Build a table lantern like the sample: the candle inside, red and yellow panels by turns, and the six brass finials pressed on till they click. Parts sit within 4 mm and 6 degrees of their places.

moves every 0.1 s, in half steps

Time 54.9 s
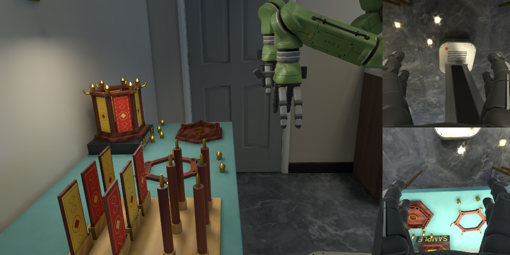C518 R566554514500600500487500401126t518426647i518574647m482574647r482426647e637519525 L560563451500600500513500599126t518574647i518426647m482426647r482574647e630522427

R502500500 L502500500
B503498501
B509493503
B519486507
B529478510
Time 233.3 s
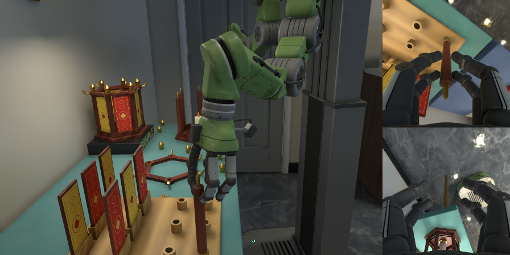C518 R554568675500600500591500459051t518467647i518533647m482532646r482468646e569523602 L500576377484598493541501409011t518514647i518487647m482483647r482517647e554534441

Lt500495500i500506500m500500499
Lt500495500i500506500
Lt500495500i500506500
Lt500495500i500505500
Lt500499500i500502499r500498499
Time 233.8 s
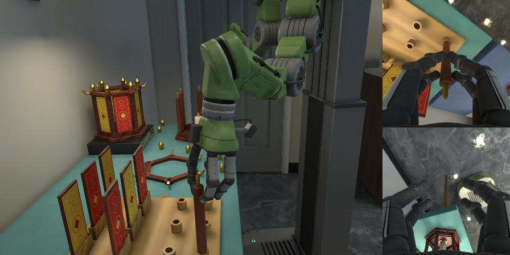C518 R554568675500600500591500459051t518467647i518533647m482532646r482468646e569523602 L500576377484598493541501409000t518507647i518494648m482482646r482517647e554534441

Lt500495497i500509495m500509497r500490496
Lt500494496i500511493m500511496r500487495
Lt500493496i500511494m500512496
Lt500498499i500504499m500504499r500496499
Lt500499499i500503499r500496499
Li500503499
hold
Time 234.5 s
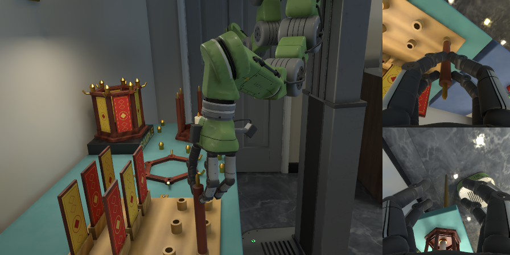C518 R554568675500600500591500459051t518467647i518533647m482532646r482468646e569523602 L500576377484598493541501409000t518508646i518495646m482482646r482516646e554534441

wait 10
Lt500497499i500504498
hold
hold
hold
Li500503499
hold
hold
Lt500498499
hold
hold
hold
hold
hold
hold
hold
Lt500497499i500504498
hold
hold
hold
Lt500498500
Li500503499
L502496500t500498499
L502490500
L502480500
L502464500
L502452500t500497499i500504498
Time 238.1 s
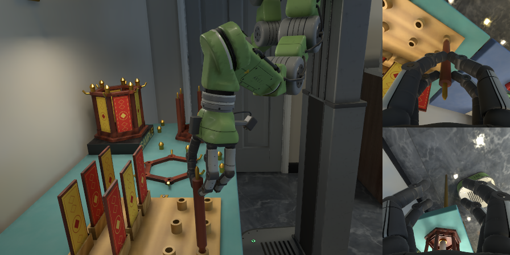C518 R554568675500600500591500459051t518467647i518533647m482532646r482468646e569523602 L500571377484598493541500409000t518508646i518495646m482482646r482516646e554532441

L502456500
L502470500
L502484500
Lt500498499
hold
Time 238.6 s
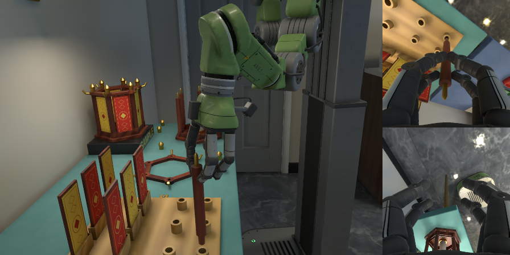C518 R554568675500600500591500459051t518467647i518533647m482532646r482468646e569523602 L500566377484598493541501409000t518508646i518495646m482482646r482516646e553530440

hold
hold
hold
hold
hold
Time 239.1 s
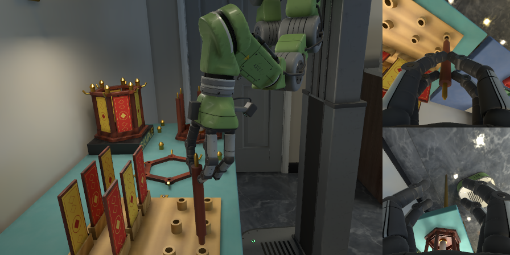C518 R554568675500600500591500459051t518467647i518533647m482532646r482468646e569523602 L500566377484598493541501409000t518508646i518495646m482482646r482516646e553530440

hold
hold
hold
Li500503499
hold
hold
hold
hold
hold
hold
hold
hold
Li500504498
hold
hold
hold
Lt500497499
hold
Lt500498499
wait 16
L502490502
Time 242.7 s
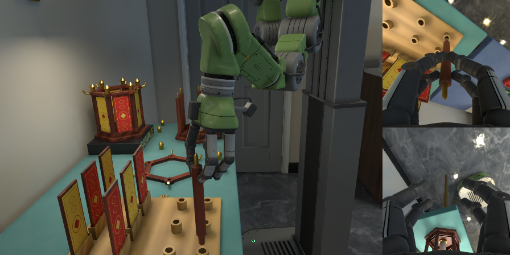C518 R554568675500600500591500459051t518467647i518533647m482532646r482468646e569523602 L500566377484598493541501409000t518508646i518495646m482482646r482516646e553530440

L502482508
L499476524500502500500
L494478544500504500500
L488486571500506500500
L485498593500508500500
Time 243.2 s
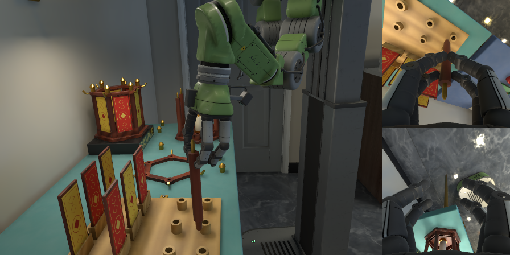C518 R554568675500600500591500459051t518467647i518533647m482532646r482468646e569523602 L499561385483598493538500408000t518508646i518495646m482482646r482516646e554530445

L482506611500510500500
L479510623500512500500
L479506629502512500500
L483502629502512500500
L483498629504512500500
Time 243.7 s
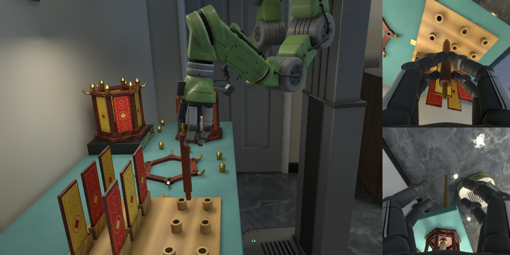C518 R554568675500600500591500459051t518467647i518533647m482532646r482468646e569523602 L493563417483598494529499404000t518508646i518495646m482482646r482516646e560535461

L485496627504512498500
Re500502500 L485496627504510496500e520490535
L487500629504510494500
L489502632504512492500
L493502632504512492500
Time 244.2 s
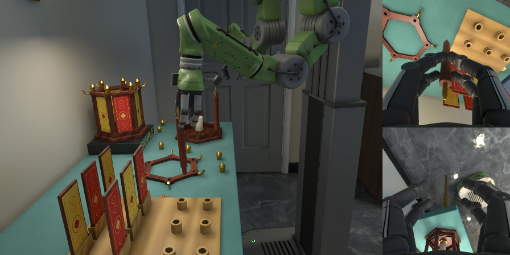C518 R554568676500600500591500459051t518467647i518533647m482532646r482468646e569523602 L490562451486599497520500402000t518508646i518495646m482482646r482516646e565534470

L499500630504512494500
L505500630502512494500
L511496629502512496500
L517496629502512498500
L523500629504512500500
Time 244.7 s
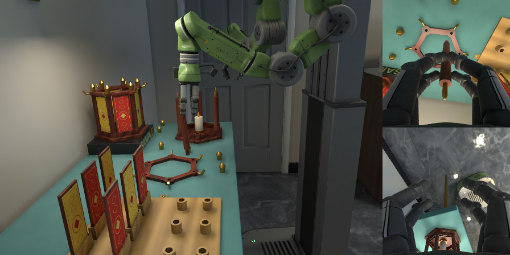C518 R554568676500600500591500459051t518467647i518533647m482532646r482468646e569523602 L491562485490600499509500400000t518508646i518495646m482482646r482516646e566533475

L525502630504512502500
L523504627502512506500
L523504629502512508500
L523500629504512508500
L523494627504512508500
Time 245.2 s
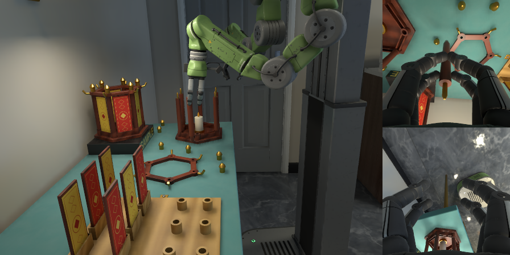C518 R554568676500600500591500459051t518467647i518533647m482532646r482468646e569523602 L497563518485599500499500400000t518508646i518495646m482482646r482516646e564536481

L521490623504512506500
L520490617504510504500
L517496599502508502500
L514506579502508500500
L509516551
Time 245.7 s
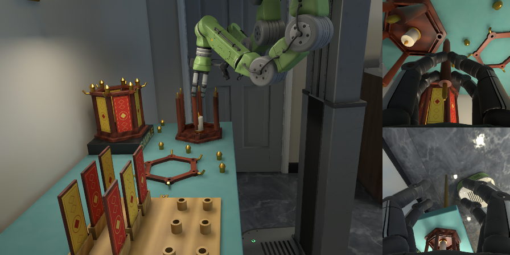C518 R554568676500600500591500459051t518467647i518533647m482532646r482468646e569523602 L501562546482598502490500400000t518508646i518495646m482482646r482516646e558536494

L507522528
L503518510502502502500
hold
hold
L502498498
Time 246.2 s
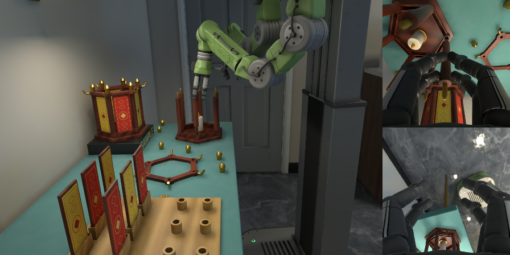C518 R554568675500600500591500459051t518467647i518533647m482532646r482468646e569523602 L502566550481598503489501401000t518508646i518495646m482482646r482516646e558538495

hold
hold
hold
hold
hold
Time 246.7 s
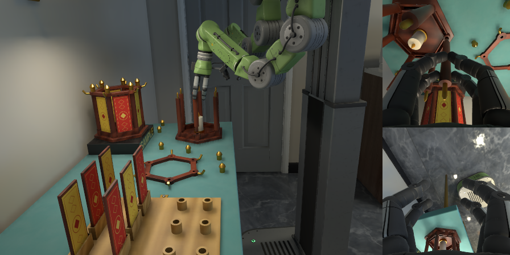C518 R554568676500600500591500459051t518467647i518533647m482532646r482468646e569523602 L502566550482598503489501401000t518508646i518495646m482482646r482516646e558538495

hold
hold
hold
hold
hold
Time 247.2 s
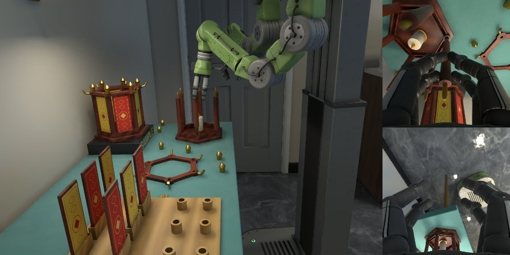C518 R554568676500600500591500459051t518467647i518533647m482532646r482468646e569523602 L502566550482598503489501401000t518508646i518495646m482482646r482516646e558538495

hold
hold
hold
hold
hold
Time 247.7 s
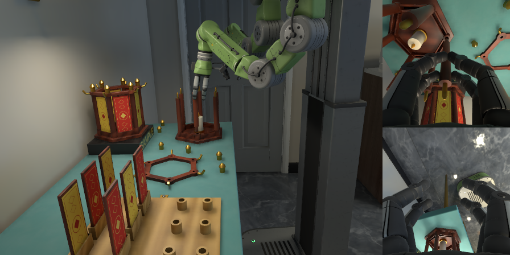C518 R554568676500600500591500459051t518467647i518533647m482532646r482468646e569523602 L502566550482598503489501401000t518508646i518495646m482482646r482516646e558538495

hold
hold
hold
hold
hold
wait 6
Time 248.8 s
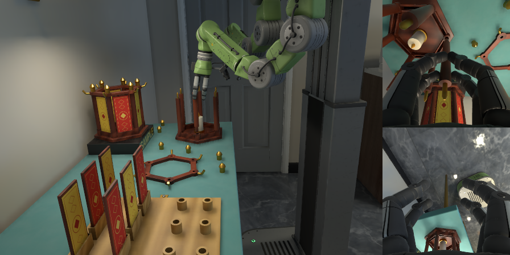C518 R554568676500600500591500459051t518467647i518533647m482532646r482468646e569523602 L502566550482598503489501401000t518508646i518495646m482482646r482516646e558538495

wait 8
L502504498
L504510498
L504512498
L504512498
L502512498
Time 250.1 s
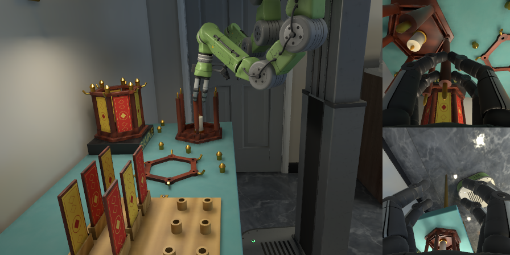C518 R554568676500600500591500459051t518467647i518533647m482532646r482468646e569523602 L502568550482598503489501401000t518508646i518495646m482482646r482516646e559540495

L502512498
L502516498
L502520498
L502520498
L502516498
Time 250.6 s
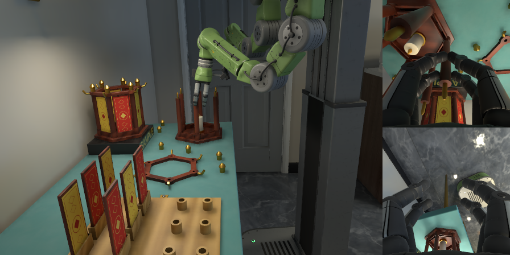C518 R554568676500600500591500459051t518467647i518533647m482532646r482468646e569523602 L502573550482598503489501401000t518508646i518495646m482482646r482516646e559541494

L502510498
hold
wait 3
L502500496
hold
L502500496
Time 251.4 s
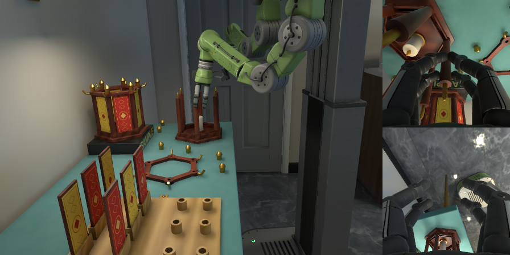C518 R554568676500600500591500459051t518467647i518533647m482532646r482468646e569523602 L502574550481598503489501401000t518508646i518495646m482482646r482516646e560542493

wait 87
Lt500502500i500498500m500502499r500498499
Lt500510501i500489501m500498500r500504500
Lt500514501i500483501m500495500r500507500
Lt500513501i500484501m500494501r500508501
Lt500507500r500505500
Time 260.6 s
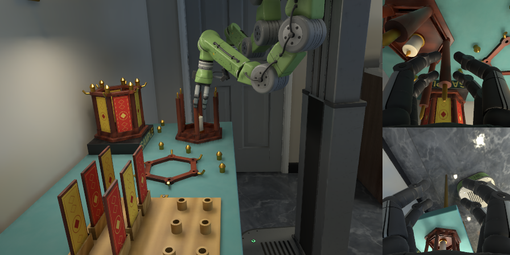C518 R554568676500600500591500459051t518467647i518533647m482532646r482468646e569523602 L502575550482598503489501401023t518521647i518482647m482479646r482521646e560542493

Lm500498500
hold
L500496498
L500482498
L502462498t500497500i500504500m500503500r500498500
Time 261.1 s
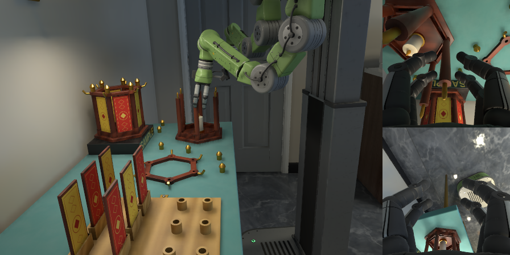C518 R554568676500600500591500459051t518467647i518533647m482532646r482468646e569523602 L502573550481598503489501401030t518523647i518477647m482477646r482523646e559542493

L504436498t500495500i500505500m500505500r500496500
L502420496
L495428482500494498500t500499500i500501500m500501500r500499500
L488448461500486498500t500498500i500503499m500501500r500499500
L476480427500474496500t500499500i500501500m500501500r500498500
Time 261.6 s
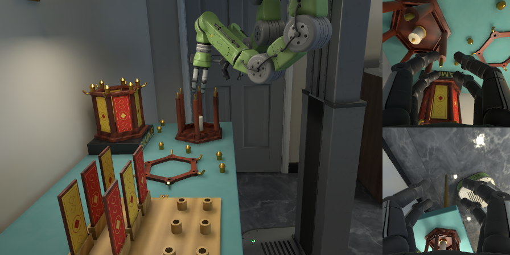C518 R554568676500600500591500459051t518467647i518533647m482532646r482468646e569523602 L501557546482598503493502400022t518519647i518481647m482481646r482520646e557533495

L465502400500464496500t500499500
L458512382498456494500
L457510376498454494500
L455504373500454496500
L455500373500454496500
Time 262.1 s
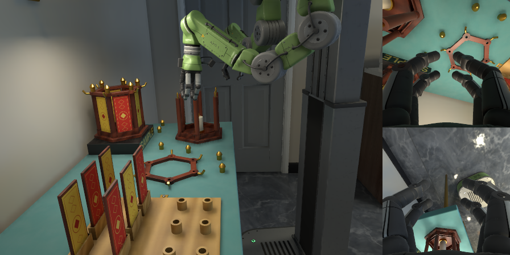C518 R554568675500600500591500459051t518467647i518533647m482532646r482468646e569523602 L490558517487599498530502405020t518518647i518482647m482482646r482518646e558532484

L455500373500454496500
L455504373500454496500
L455506373500452496500
L455504373502452496500
L455500373502454496500
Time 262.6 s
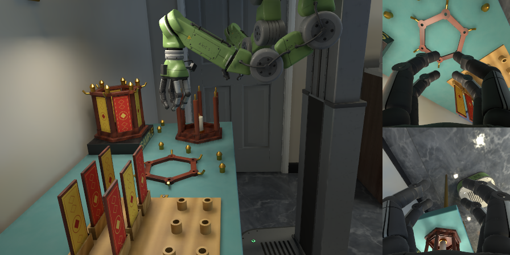C518 R554568676500600500591500459051t518467647i518533647m482532646r482468646e569523602 L478559485493600496566501425020t518518647i518482647m482482646r482518646e552529477

L455500371502454496500
L455504371502454496500
L455508371502454498500
L455504373502454498500
L455498373502454498500
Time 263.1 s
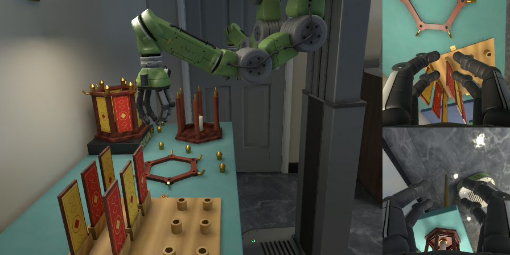C518 R554568676500600500591500459051t518467647i518533647m482532646r482468646e569523602 L467561452499600497591500458020t518518647i518482647m482482646r482518646e538527466

L457494376502456500500
L460494386504460500500
L470508414502468502500
L481524445500480502500
L491524476500490502500
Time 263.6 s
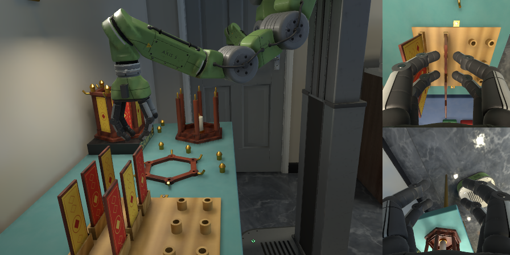C518 R554568675500600500591500459051t518467647i518533647m482532646r482468646e569523602 L458563428501600500599500488020t518518647i518482647m482482646r482518646e526525453

L498510492
L502502500
hold
hold
Le506462502
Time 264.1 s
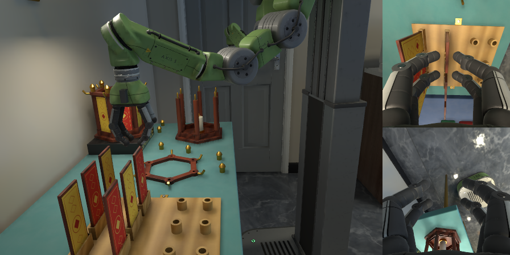C518 R554568675500600500591500459051t518467647i518533647m482532646r482468646e569523602 L457564427500600500599500490020t518518647i518482647m482482646r482518646e526526453

Le506462502
Le506462502
L502498500
hold
L502498500
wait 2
L502512500
L504526500
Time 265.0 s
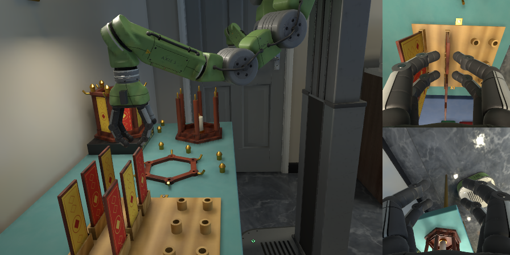C518 R554568675500600500591500459051t518467647i518533647m482532646r482468646e569523602 L457566427500600500599500489020t518518647i518482647m482482646r482518646e526526453

L504544500
L504552498
L506548498
L504534498
L502518500
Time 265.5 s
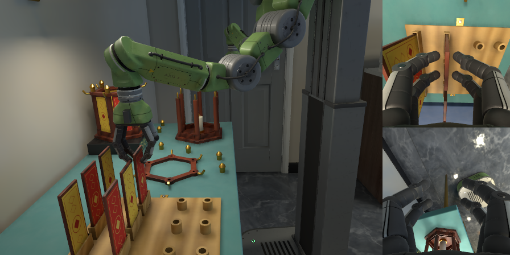C518 R554568675500600500591500459051t518467647i518533647m482532646r482468646e569523602 L457577427500600500599500489020t518518647i518482647m482482646r482518646e528530454

hold
hold
Lt500497500i500503500m500502500r500498500
Lt500495500i500506500m500505500r500496500
Lt500495500
Lt500495500i500506500m500505500r500496500
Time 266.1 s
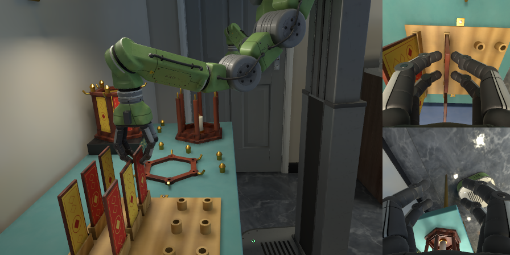C518 R554568675500600500591500459051t518467647i518533647m482532646r482468646e569523602 L457577427500600500599500489011t518514647i518486647m482485646r482515646e528531454

Lt500495500i500506500m500505500r500496500
Lt500495500i500506500m500505500r500496500
Lt500495500i500506499m500505500r500496500
Lt500500499i500501499m500505500r500496500
Lt500500499m500501500r500496500
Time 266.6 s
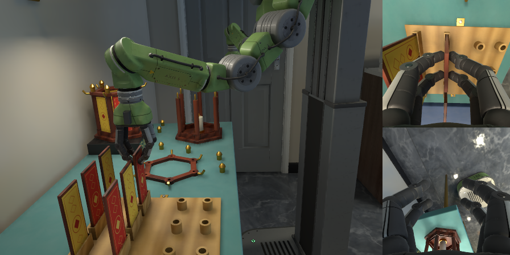C518 R554568675500600500591500459051t518467647i518533647m482532646r482468646e569523602 L457577427500600500599500489003t518510648i518491648m482491647r482511647e528531454

Lt500496498i500504498m500502499r500499499
Lt500492498i500509497m500507497r500494498
Lt500489496i500514494m500512494r500490495
L504498498t500489495i500516493m500515493r500487494
L504488498
L502476498m500513494
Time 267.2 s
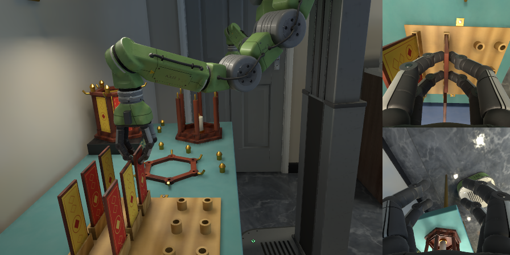C518 R554568675500600500591500459051t518467647i518533647m482532646r482468646e569523602 L458577427500600500599500489001t518508647i518491647m482492646r482509646e528531454

L502460500r500489495
L502448500
L502452500
L502468500
L502484498
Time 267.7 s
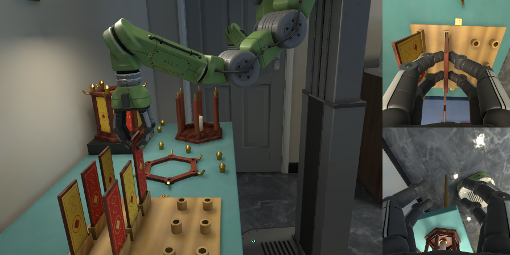C518 R554568675500600500591500459051t518467647i518533647m482532646r482468646e569523602 L458567427499600500599501489001t518508647i518491647m482492646r482509646e527527453

hold
hold
hold
L506486508
L509470522500502500500
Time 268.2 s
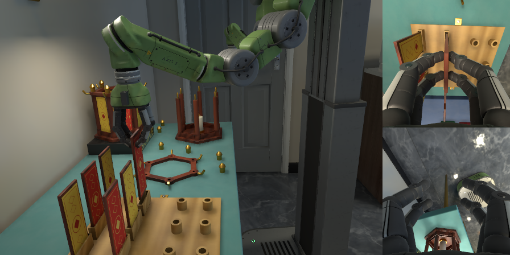C518 R554568675500600500591500459051t518467647i518533647m482532646r482468646e569523602 L458565427500600500599500489001t518508647i518491647m482492646r482509646e526527453

L515464555500508500500
L523470589500512500500
L528478618500514500500
L531486628500514498500
L533490630500516498500
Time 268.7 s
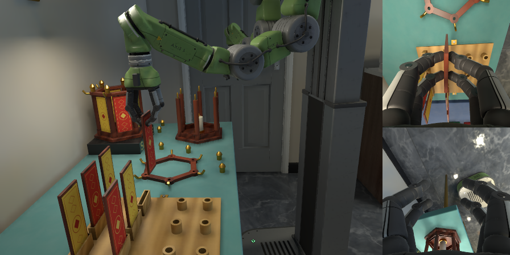C518 R554568676500600500591500459051t518467647i518533647m482532646r482468646e569523602 L463558451499600499598500480001t518508647i518491647m482492646r482509646e534524464

L533490630502516498500
L531486630502516500500
L529484628502516500500
L529482628504516498500
L529480630504516498500
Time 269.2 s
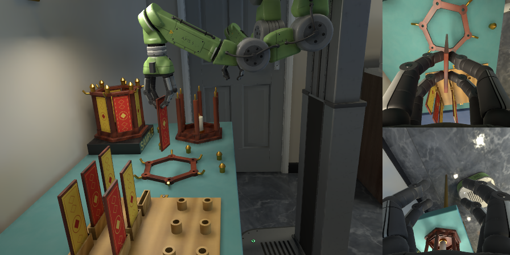C518 R554568676500600500591500459051t518467647i518533647m482532646r482468646e569523602 L470555484500600500594500466001t518508647i518491647m482492646r482509646e542520477

L527480630504516500500
L525484628502516500500
L523486629502516498500
L523488629504516498500
L527488630504516498500
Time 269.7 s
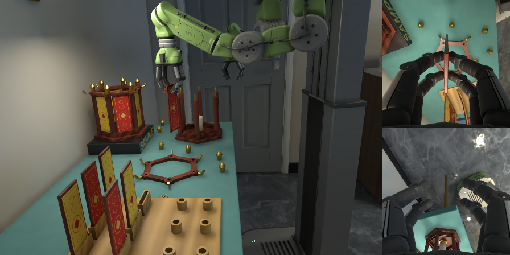C518 R554568676500600500591500459051t518467647i518533647m482532646r482468646e569523602 L477551518501600501588500453001t518508647i518491647m482492646r482509646e542516488

L529488628504518500500
L533486626504520500500
L537484626504520500500
L541484624504524498500
L548484623504526498500
